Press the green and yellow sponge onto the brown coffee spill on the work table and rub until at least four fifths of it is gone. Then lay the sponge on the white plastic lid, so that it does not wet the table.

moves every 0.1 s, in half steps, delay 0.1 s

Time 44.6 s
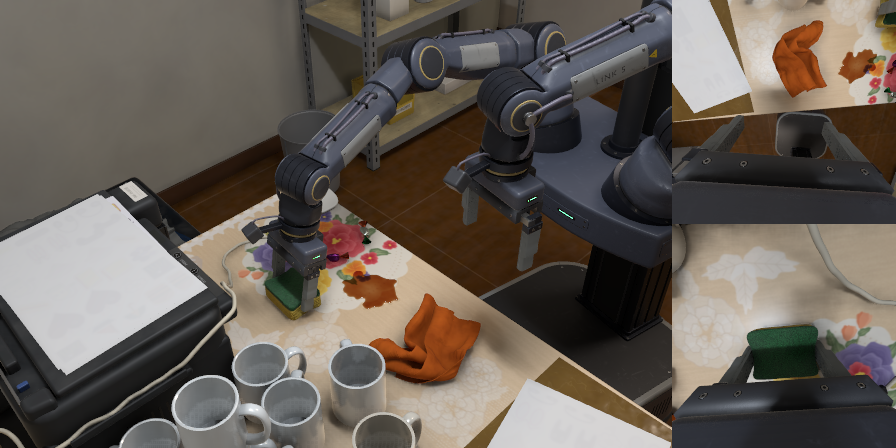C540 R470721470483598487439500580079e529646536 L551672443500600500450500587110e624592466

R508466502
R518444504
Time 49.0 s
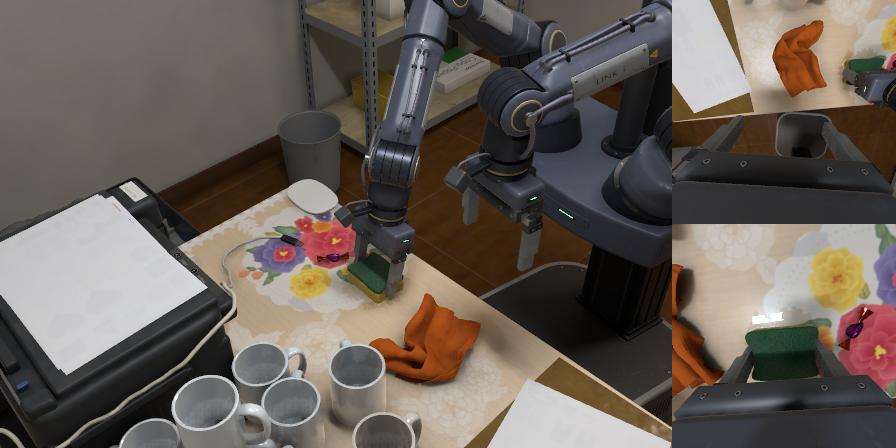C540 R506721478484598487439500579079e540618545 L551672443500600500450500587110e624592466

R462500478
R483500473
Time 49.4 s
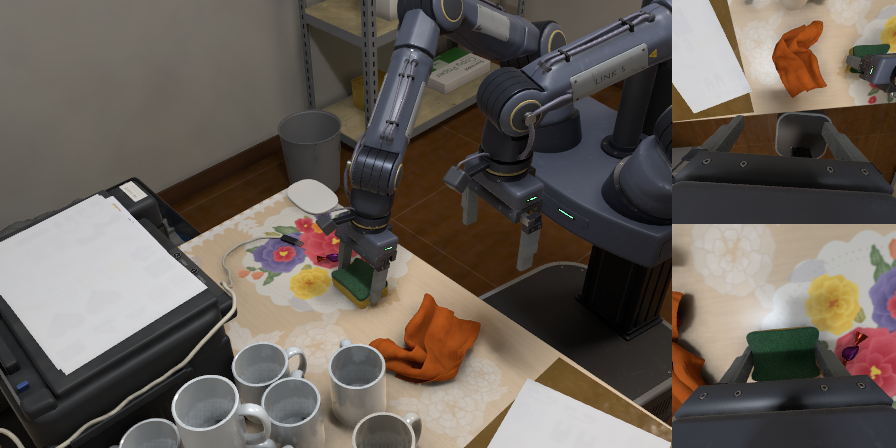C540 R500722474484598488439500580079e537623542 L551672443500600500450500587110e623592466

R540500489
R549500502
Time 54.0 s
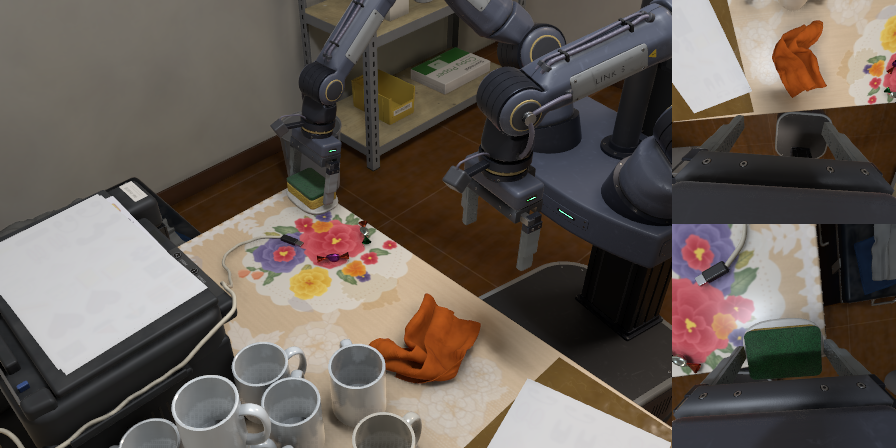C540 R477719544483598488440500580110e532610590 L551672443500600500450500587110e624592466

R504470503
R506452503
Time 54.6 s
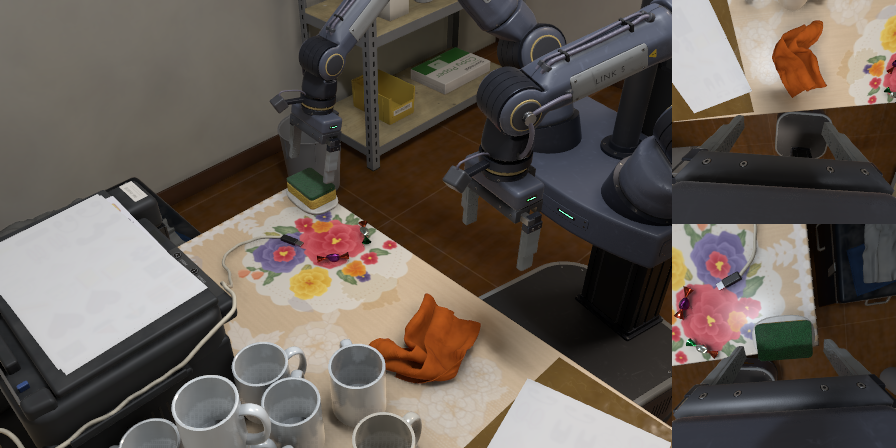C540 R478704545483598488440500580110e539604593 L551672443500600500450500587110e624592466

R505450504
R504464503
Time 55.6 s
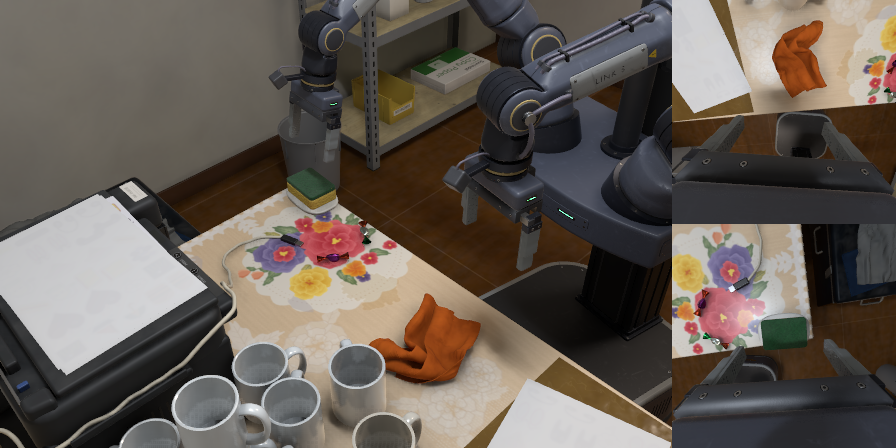C540 R479694546483598488440500580110e544600595 L551672443500600500450500587110e624592466

hold
hold
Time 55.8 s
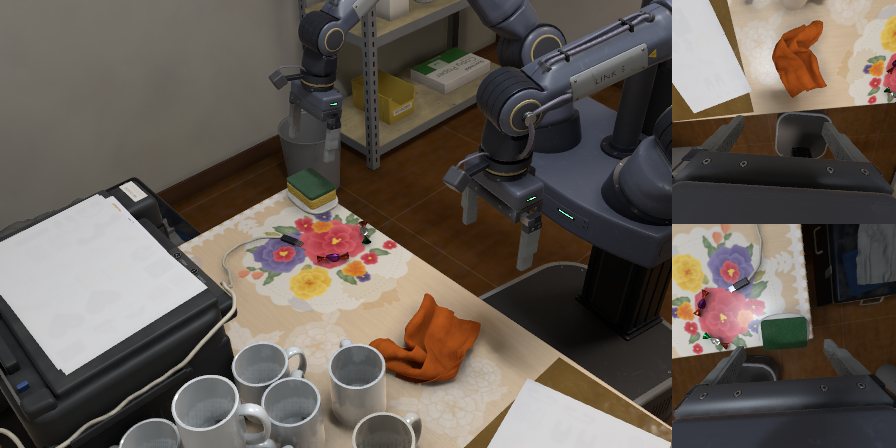C540 R479694546483598488440500580110e544600595 L551672443500600500450500587110e624592466

hold
hold
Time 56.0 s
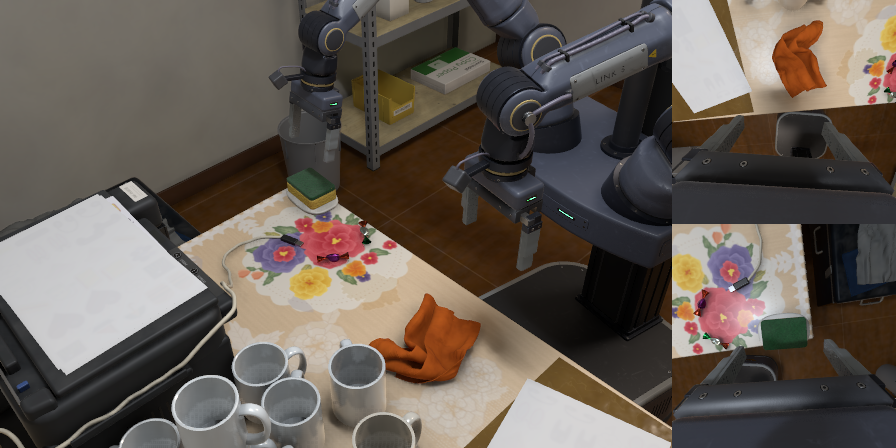C540 R479694546483598488440500580110e544600595 L551672443500600500450500587110e624592466

hold
hold
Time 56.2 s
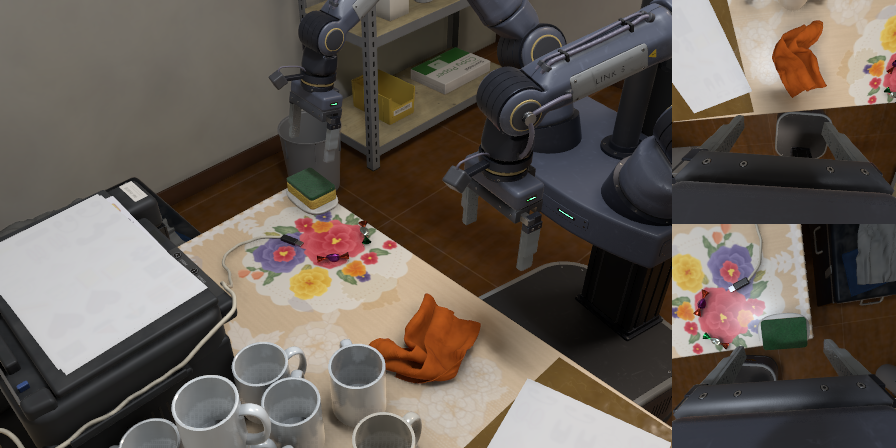C540 R479694546483598488440500580110e544600595 L551672443500600500450500587110e624592466

hold
hold
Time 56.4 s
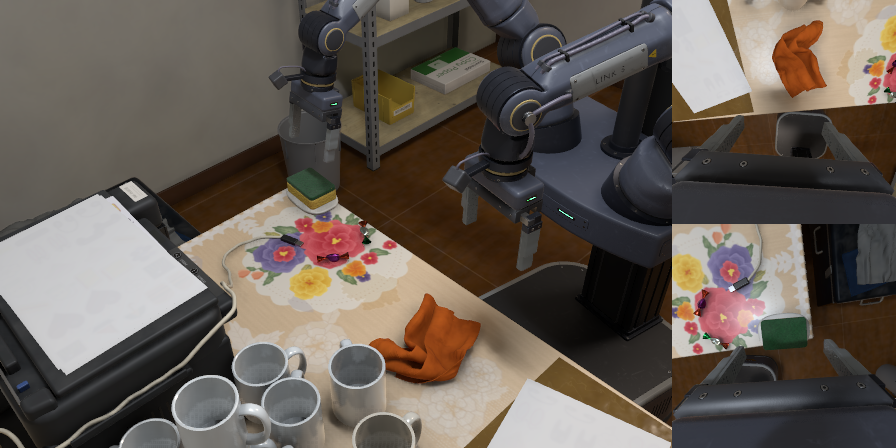C540 R479694546483598488440500580110e544600595 L551672443500600500450500587110e624592466

hold
hold
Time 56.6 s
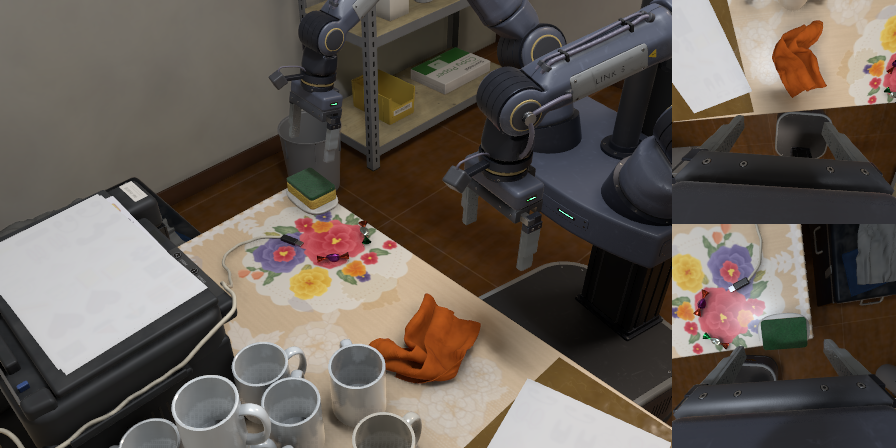C540 R479694546483598488440500580110e544600595 L551672443500600500450500587110e624592466

done
